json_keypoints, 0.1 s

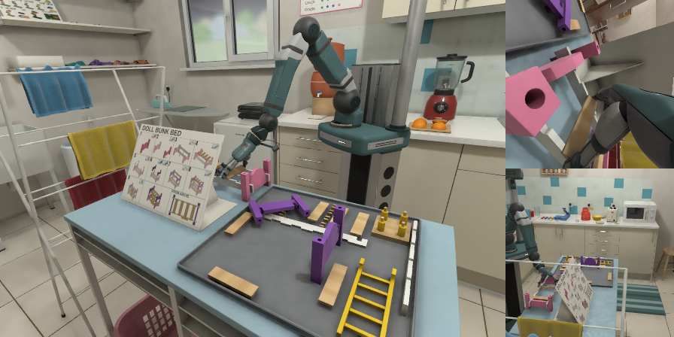R 587 -5 68, 30 -39 -87, 85 53 6, 96, tips 14 -19 119, 21 113 121, 4 127 116. Base. Camera 850 930 462, -32 -87 -37, -93 36 -4
{"arm": {"points": [550.5, 42.0, 172.0, 538.1, -35.6, 64.4, 636.1, 26.0, 71.2], "thumb": [14.1, -19.2, 118.6], "index": [21.5, 112.6, 120.5], "middle": [4.1, 126.6, 116.3]}, "base": [0.0, 0.0, 0.000]}

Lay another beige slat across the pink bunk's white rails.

{"arm": {"points": [551.1, 41.3, 171.6, 537.9, -35.4, 63.4, 636.0, 26.2, 69.9], "thumb": [14.7, -11.3, 121.4], "index": [20.3, 105.0, 123.1], "middle": [4.1, 126.8, 116.2]}}
